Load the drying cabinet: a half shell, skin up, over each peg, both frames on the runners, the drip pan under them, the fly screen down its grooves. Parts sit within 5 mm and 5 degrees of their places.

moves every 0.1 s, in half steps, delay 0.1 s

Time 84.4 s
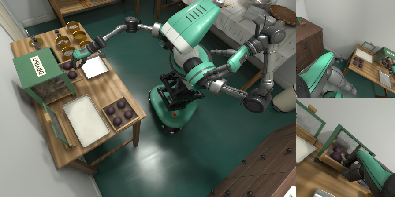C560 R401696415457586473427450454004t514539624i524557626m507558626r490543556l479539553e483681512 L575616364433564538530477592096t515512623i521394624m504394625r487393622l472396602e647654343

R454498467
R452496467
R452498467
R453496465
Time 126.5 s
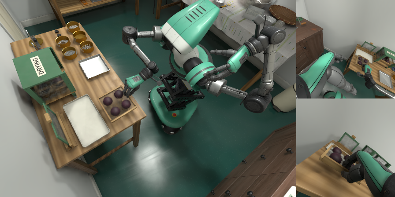C560 R491703368463589474427455449005t515535624i524555625m506554626r490543556l479538554e484673468 L575616364433564538530476592096t515512623i521394624m504394625r487393622l472396602e647654343

R519536481e511486474
R506524496e505486491
hold
hold
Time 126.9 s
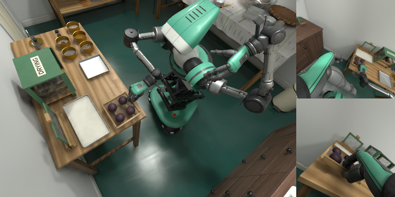C560 R494708366463589474427455449005t515535624i524555625m506555626r490543556l479538554e486671465 L575616364433564538530476592096t515512623i521394624m504394625r487393622l472396602e647654343

R499498502
hold
R502506501499502504500
R504520501497502509500
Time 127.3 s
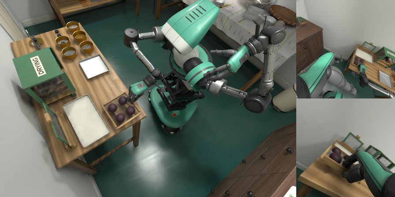C560 R493708366463589474427455449005t515535624i524555625m506555626r490543556l479538554e486672465 L575616364433564538530476592096t515512623i521394624m504394625r487393622l472396602e647654343

R504532501496502511500
R502534501497502509500
R502530501
R502524501
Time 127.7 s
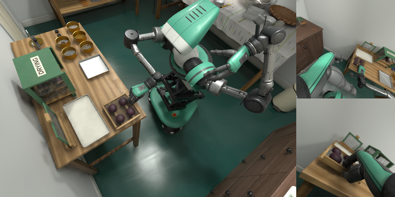C560 R494714366458586473429450451005t515535624i524555625m506555626r490543556l479538554e486674463 L575616364433564538530476592096t515512623i521394624m504394625r487393622l472396602e647654343

R500518500
R500512500
R500508500
hold
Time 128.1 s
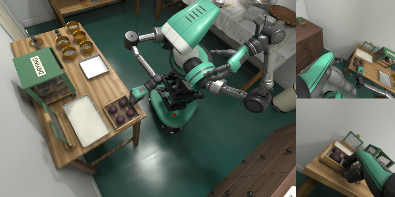C560 R494718366457586473429450451005t515535624i524555625m506555626r490543556l479538554e486675463 L575616364433564538530476592096t515512623i521394624m504394625r487393622l472396602e647654343

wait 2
Rt501510497i499495498m500494497
Rt500499500i500499500m500499500
Ri500501500m500501500
Rt500499500i500502500m500502500
Rt500499500i500502500
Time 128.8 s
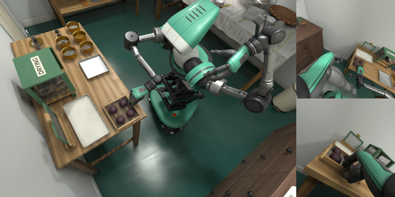C560 R494718366457586473429449451009t514532624i524556625m506556626r490543556l479538554e486675463 L575616364433564538530476592096t515512623i521394624m504394625r487393622l472396602e647654343

Rt500498500i500503500m500503500
Rt500493500i500508500m500509500r500498503l500500502
Rt500494500m500508499r500499503l500500503
Rt501497500r500498506
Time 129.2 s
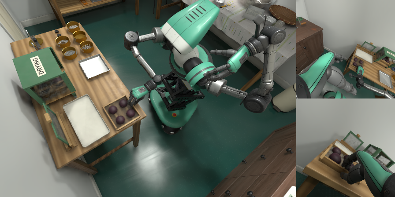C560 R494718366457586473429449451020t514528624i524563625m507564626r490542558l479538555e486675463 L575616364433564538530476592096t515512623i521394624m504394625r487393622l472396602e647654343

Rt501499500r500499504
Rl500500502
Rr500500502
R500488500r500500502
R500464500t501500501r500500502l500501501
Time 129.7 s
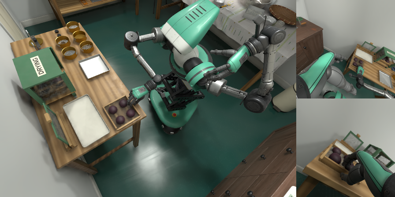C560 R494718366457586473429449451022t515528624i524565625m507565625r490541563l479538558e486675463 L575616364433564538530476592096t515512623i521394624m504394625r487393622l472396602e647654343

R497438503t500500501r500500502
R494422506t500501500r500500502l500501501
R475426517
R450440536501500498500r500499501
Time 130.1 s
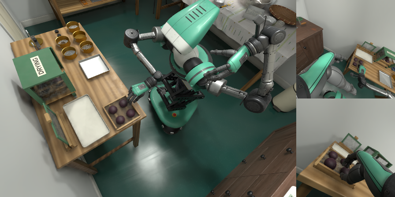C560 R492704367457586473429449451022t515528624i524565625m507565625r490541565l478539559e486669466 L576616364433564538530476592096t515512623i521394624m504394625r487393622l472396602e647654343

R423460554
R409474564
R405484567
R403486567499500497500
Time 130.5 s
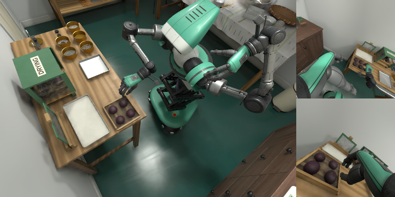C560 R475698378458587473429450451022t515528624i524565625m507565625r490540566l478539559e482667484 L575616364433564538530476592096t515512623i521394624m504394625r487393622l472396602e647654343

R403488567
R403488567501500498500
R403488567
R403486567
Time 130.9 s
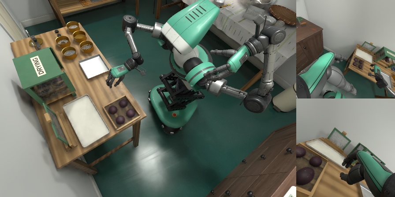C560 R458696390459587473428451451022t515528624i524565625m507565625r490540566l478539559e481668502 L575616364433564538530476592096t515512623i521394624m504394625r487393622l472396602e647654343

R403486568
R405486569499500497500
R405486567
R403486567
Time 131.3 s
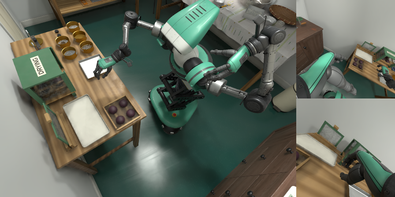C560 R439694403460588473428452451022t515528624i524565625m507565625r490540566l478539559e484670515 L575616364433564538530476592096t515512623i521394624m504394625r487393622l472396602e647654343

R404488565501500498500
R403488562
R401488549
R399490531
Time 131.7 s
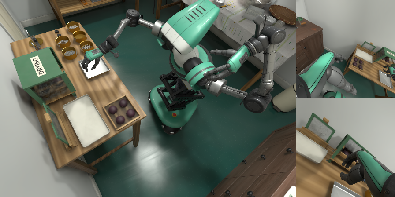C560 R419691415461588473427453450022t515528624i524565625m507565625r490540566l478539559e486671520 L575616364433564538530476592096t515512623i521394624m504394625r487393622l472396602e647654343

R402494503
R407496475
R419498458
R433498456
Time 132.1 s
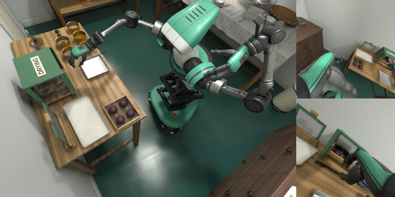C560 R400690414462588473427453450022t515528624i524565625m507565625r490540566l478539559e482670508 L575616364433564538530477592096t515512623i521394624m504394625r487393622l472396602e647654343

R455498466
R479498482
hold
hold
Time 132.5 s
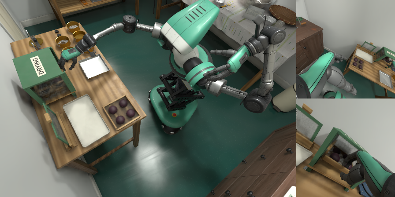C560 R392690409461588473427453450022t515528624i524565625m507565625r490540566l478539559e481671500 L575616364433564538530477592096t515512623i521394624m504394625r487393622l472396602e647654343

R503500499
hold
hold
hold
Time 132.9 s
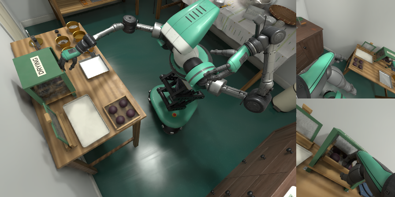C560 R392690409461588473427453451022t515528624i524565625m507565625r490540566l478539559e481671500 L575616364433564538530476592096t515512623i521394624m504394625r487393622l472396602e647654343

R501500498
hold
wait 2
R485502493
R472502484
